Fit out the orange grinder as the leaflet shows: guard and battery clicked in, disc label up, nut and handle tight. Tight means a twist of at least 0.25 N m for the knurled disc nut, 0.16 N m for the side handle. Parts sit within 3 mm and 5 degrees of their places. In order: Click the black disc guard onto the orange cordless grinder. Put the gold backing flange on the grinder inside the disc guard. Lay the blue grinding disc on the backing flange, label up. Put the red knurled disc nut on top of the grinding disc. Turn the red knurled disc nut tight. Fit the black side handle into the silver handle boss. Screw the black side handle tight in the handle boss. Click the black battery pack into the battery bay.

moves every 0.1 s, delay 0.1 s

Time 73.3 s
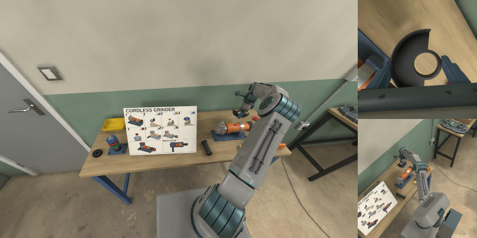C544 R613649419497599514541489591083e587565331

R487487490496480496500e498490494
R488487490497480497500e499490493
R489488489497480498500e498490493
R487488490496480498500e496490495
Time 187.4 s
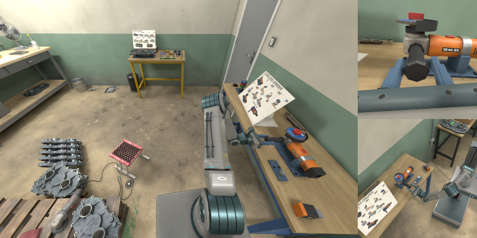C544 R645654364600500497497462407048e539581358

R500500500439500502500
R499500500440500502500
R500500500440500502500
R500500500440500503500
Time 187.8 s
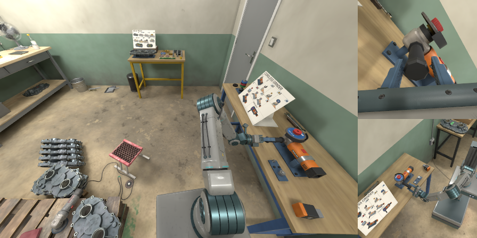C544 R645654364600500497499406466048e534584359

R500500500439500503500
R500499500439500502500
R500500500440500502500
R500500500440500502500
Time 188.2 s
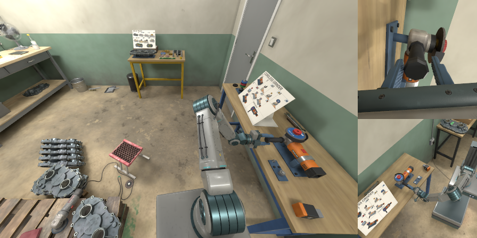C544 R645654364600500497501412547048e531586360

R500500500440500503500e495504501
R499500500443500502500
R500500500460501501500
R500500500479500501473
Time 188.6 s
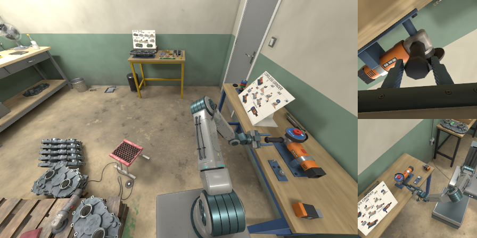C544 R645654364600500497502467594048e528589361

R500500500494500501500
R500500499504500500500
R500499500523500499500
R500499500541500498500
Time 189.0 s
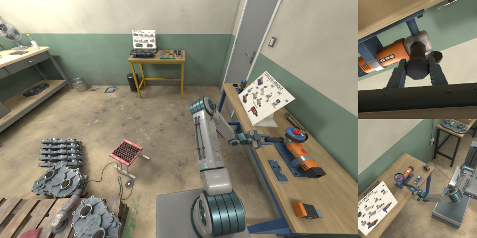C544 R645654364600500497502461592036e528588361

R500499500552500498500
R500499500555500497500
R500499500555501497500
R500499500555501497500e510493498
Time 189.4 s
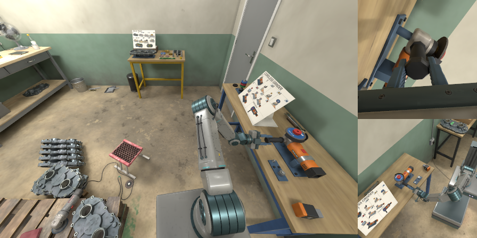C544 R645655364600501497502410543036e531586360

R500499500554500497500
R500498500551500497500
R500498500534501497500
hold
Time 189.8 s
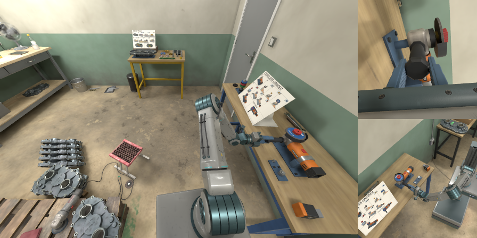C544 R645655364600502498501402479036e534583359

hold
hold
R500498500508500498500
R500498500515500497500
R500497500519501497500
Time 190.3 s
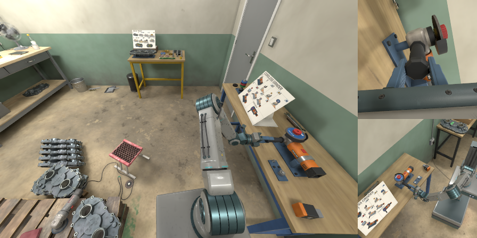C544 R645655364600502498501405470036e534583359

R500497500519501497500
R500497500520501497500
R500497500519501497500
R500497500515501497500
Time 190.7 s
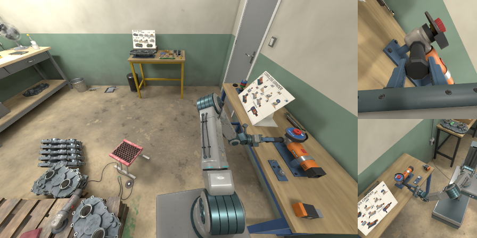C544 R645655364600502498500416446036e535582359

R500500500497500500500
hold
hold
hold
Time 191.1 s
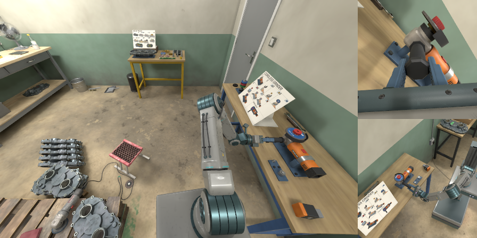C544 R645655364600502498500416445036e535582359

hold
R500500500503500500500
R500500500507500500500
R500500500508500500500
hold
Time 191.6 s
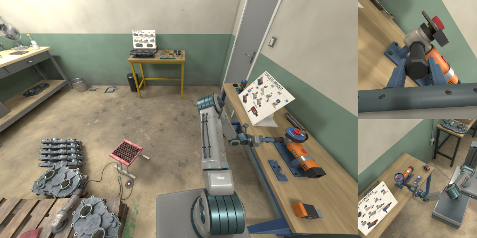C544 R645655364600502498500419441036e536582359

hold
hold
R500499500501500500520
hold
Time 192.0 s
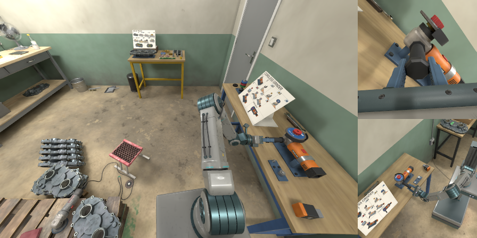C544 R645655364600502498500420440038e536582359

hold
hold
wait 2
R486500500
R472498500
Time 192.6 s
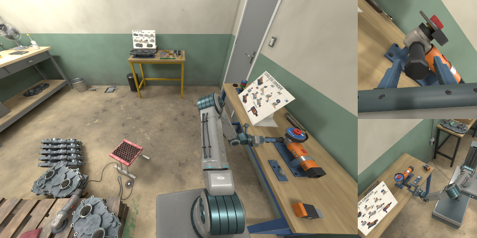C544 R645655364600502498500421439056e535582359

R466489500501500502500
R473477497502501503500
R490461494504501505500
R506453491506501507510
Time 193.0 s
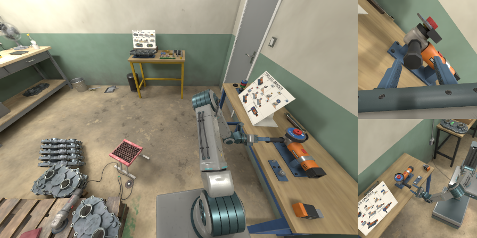C544 R633649364600505498502422438056e527570353

R519463486510502510500
R525480481512503513500
R526495479513504515500
R525501477513504515500
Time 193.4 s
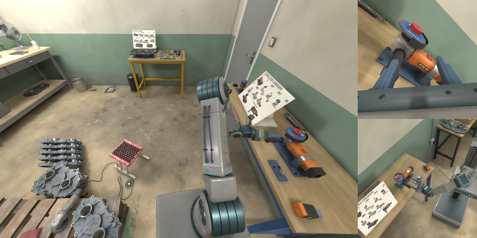C544 R641636358598520496511432427066e535552342

R522505475513505515500
R520507473513506516500
R516507471513506516500
R514508469513507515500
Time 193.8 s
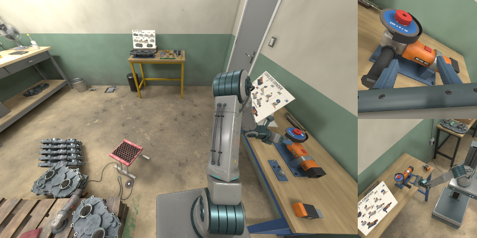C544 R649639348591542495518450416066e546543332

R510508467512508515500
R507508464512508515500
R502508460511509516500
R499508457511509516500
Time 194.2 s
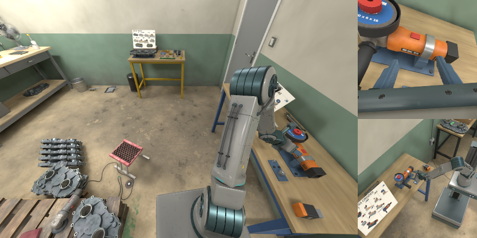C544 R653642334580560494517468407066e554537322

R496508456510510515500
R493508452510511515500
R489509449509511515500
R486508448509511515500
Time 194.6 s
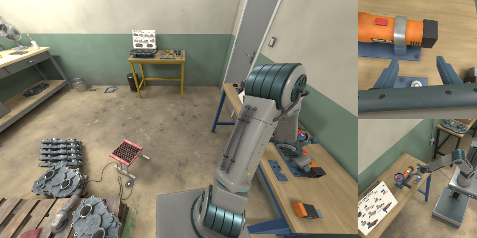C544 R651645316564577493508485401066e557532314

R484508446508512515500
R482507445507513515500
R480507443506513515500
R480507444505512515500
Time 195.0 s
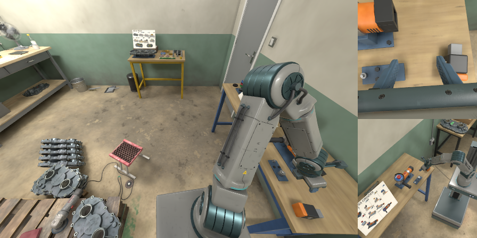C544 R645648294546589493493496400066e558534316

R483506455504510512500
R487504468502507509500
R493502483501504505500
hold
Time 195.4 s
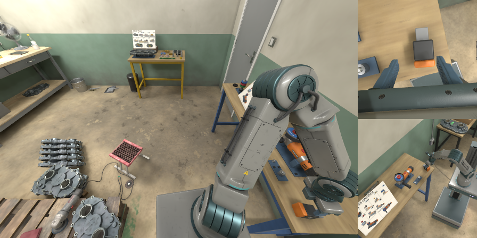C544 R638650278531595493481499402066e564536315

R500500499
R500500500
hold
R502505500
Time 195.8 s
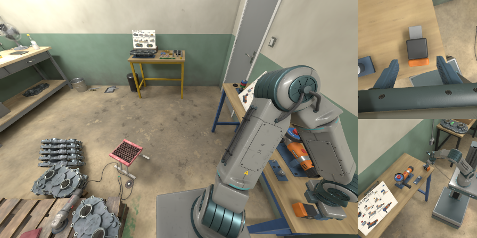C544 R638650277530595493480499402066e564536315

R505514499500499500500
R508524497501498500500
R510531496501498499500
R510532496e532514495
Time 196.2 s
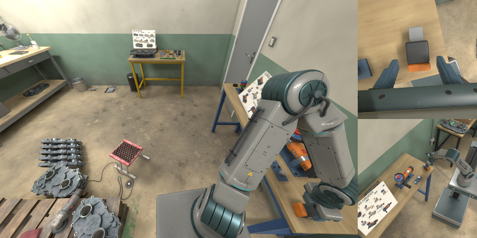C544 R641658276530595494482500402066e573538313

R510530498500499500500e529517500
R508524500e523516501
R506518499
R503511499
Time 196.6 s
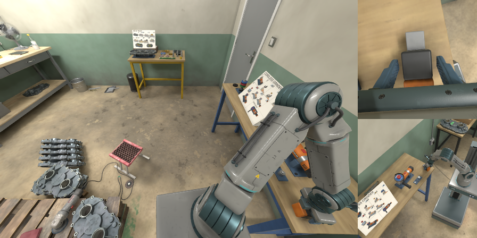C544 R644669275530595495483500401066e582544313

R502505500
hold
hold
R499500500500500500460
R500500500500500500460
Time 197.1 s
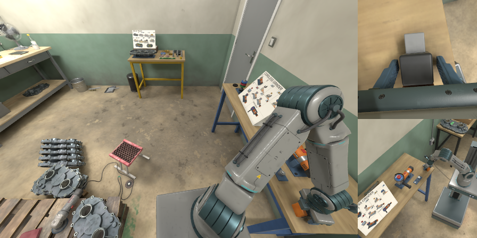C544 R645670275530595495483500401066e584545313

R500500500500500500460
R500499500500500500490
R500499500500500500490
R500499500500500500490
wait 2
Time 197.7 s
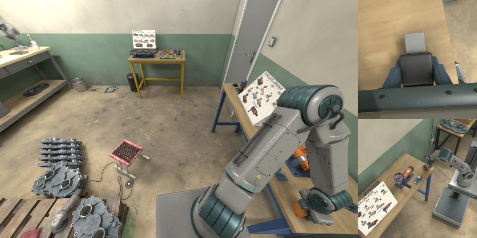C544 R645670275530595495483500401046e584545313

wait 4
R500487500500498500500
R502476502500496500500
R505473505499490501500
R509480508499485503500
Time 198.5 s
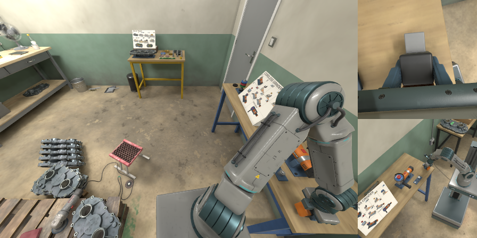C544 R646663276530595496490499401046e580542312

R512486508498482504500
R512489508499481503500
R511490509499480503500
R512490509500480503500
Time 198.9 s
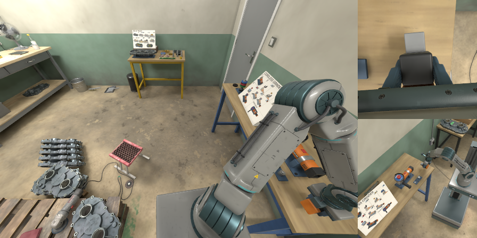C544 R650658280525597502516498401046e580541311

R512490509500481503500
R512490509500481502500
R511490509500481501500
R512490509500480501500
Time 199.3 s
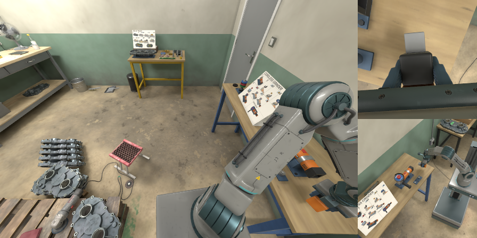C544 R655655283521598508542498409046e582541309

R512490510500480501500
R512490509500480501500
R511490509501481501500
R511490508501481501500
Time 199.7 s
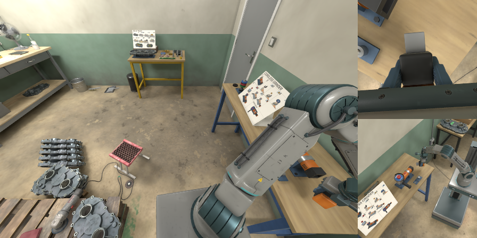C544 R660651287516598513565500424046e584542306

R511490509502481500500
R511490509502480500500
R511490509502480499500
R511490509502480499500
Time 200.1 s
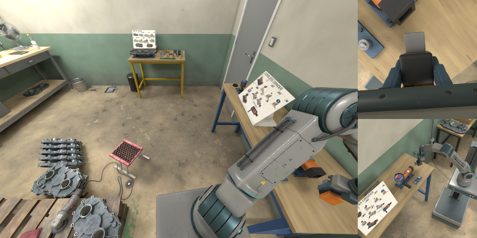C544 R664647291511597519583501444046e587542303

R511490509502481499500
R511489509502481499500
R511491509503481499500
R511493509503481498500
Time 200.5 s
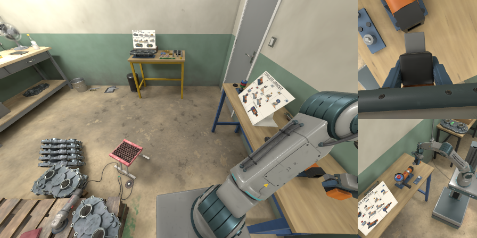C544 R668643294506597525595502469046e590543300

R511496509503481498500
R511498508503482498500
R509500507503485498500
R506501505502489499500
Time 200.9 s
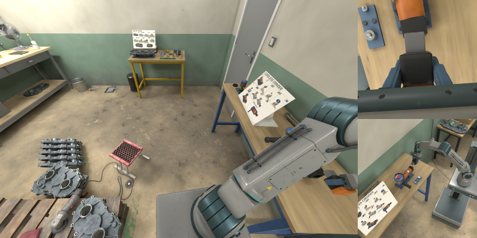C544 R673643298502595530600500493046e595546298

R502501502501494499500
R501500501
hold
hold
R499509492
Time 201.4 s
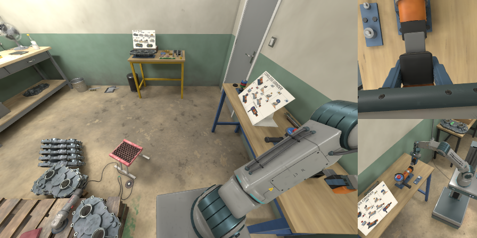C544 R674643298501595531600500498046e596547297

R498519486
R498531487500499500500
R499535495
R500531504
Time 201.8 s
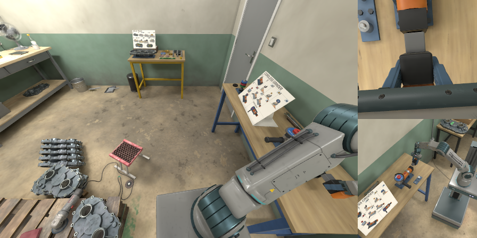C544 R673652295501595531600500499046e600551296

R500520508
R500509506
hold
hold
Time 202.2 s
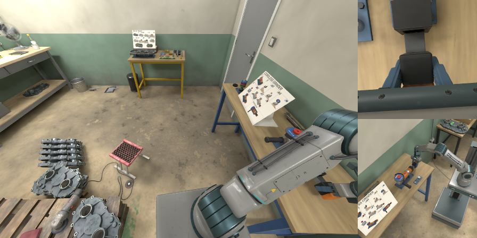C544 R673660297501595531600500499046e602554297

R500498500
hold
R500499502
R500499503
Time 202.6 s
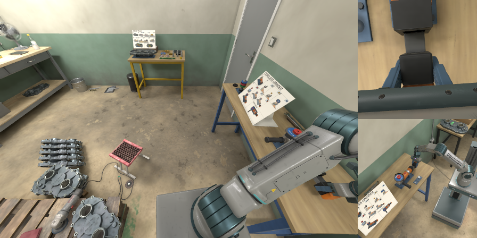C544 R673660297501595531600499499046e602554297

R500499505
R500499507
R500499509
R500500511
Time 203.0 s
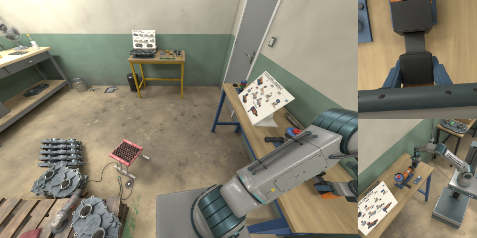C544 R673660298501595530600500499046e602554299

R500500514
R500500516
R500500519
R500500521
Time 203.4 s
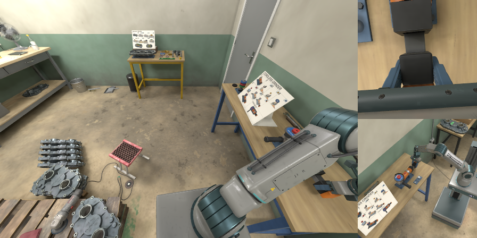C544 R673659298501596529600500499046e602554300

R500500502502500500500 B500500500
R500501501502500500500
hold
hold
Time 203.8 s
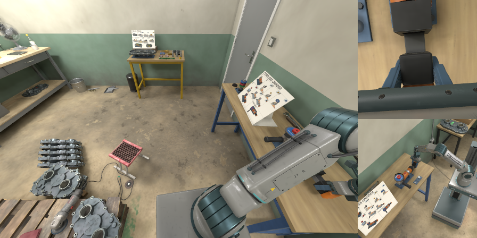C544 R673660297501596529600500499046e602554299

hold
hold
R499495498502500500500
R499490493
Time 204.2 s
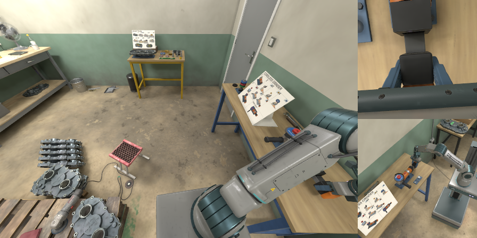C544 R673659297501595530600500499046e602553298

R499482492
R499477496
R500473500
R500474502
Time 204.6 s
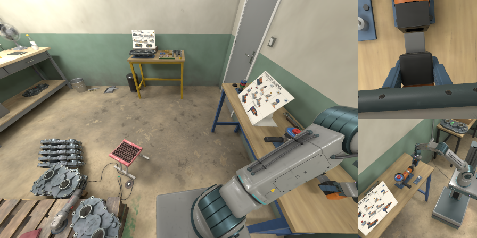C544 R673651295501595531600499499046e599550296

R499481509
R499488515
R500495513
hold
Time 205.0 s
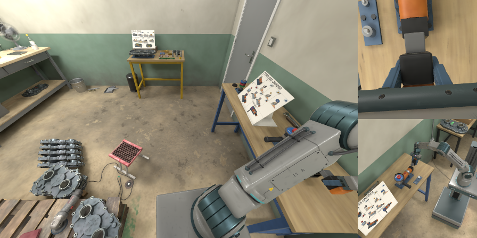C544 R673646300501595531600499499046e596548298

hold
hold
hold
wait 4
R499503490
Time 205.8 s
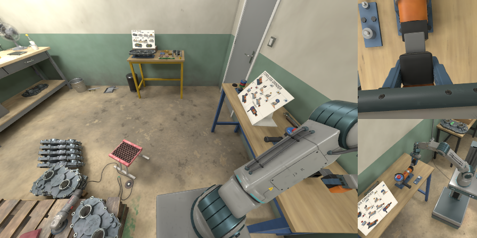C544 R673646300501595531600499499046e596548298

R499508481500499500500
R500520482
R500530493
R500529505
